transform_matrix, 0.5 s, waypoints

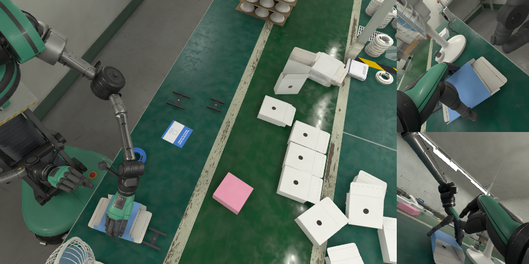R 420 76 129, 87 32 -37, 35 13 93, 0, tips 15 36 124, 16 57 125, 6 43 74, -9 40 66, -21 39 59. L 539 83 31, 1 -5 -100, -34 94 -5, 96, tips 15 21 118, 21 -114 121, 4 -112 123, -13 -110 120, -29 -106 101. Base. Camera 860 56 1039, -30 41 -86, 74 67 6
right matrix: -0.344 0.351 0.871 0.420 0.939 0.130 0.319 0.076 -0.001 0.927 -0.375 0.129; gripper: 0.000; thumb: 0.015 0.036 0.124; index: 0.016 0.057 0.125; middle: 0.006 0.043 0.074; ring: -0.009 0.040 0.066; little: -0.021 0.039 0.059
left matrix: -0.939 -0.345 0.011 0.539 -0.345 0.937 -0.048 0.083 0.006 -0.049 -0.999 0.031; gripper: 0.096; thumb: 0.015 0.021 0.118; index: 0.021 -0.114 0.121; middle: 0.004 -0.112 0.123; ring: -0.013 -0.110 0.120; little: -0.029 -0.106 0.101
base: 0.000 0.000 0.000

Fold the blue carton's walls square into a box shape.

right matrix: -0.344 0.358 0.868 0.420 0.939 0.130 0.319 0.075 0.001 0.924 -0.381 0.129; middle: 0.006 0.044 0.074
left matrix: -0.939 -0.345 0.009 0.539 -0.345 0.938 -0.045 0.084 0.007 -0.046 -0.999 0.029; thumb: 0.015 0.013 0.121; index: 0.021 -0.104 0.124; middle: 0.004 -0.108 0.124; ring: -0.013 -0.109 0.120; little: -0.028 -0.104 0.102
base: 0.000 -0.001 0.000
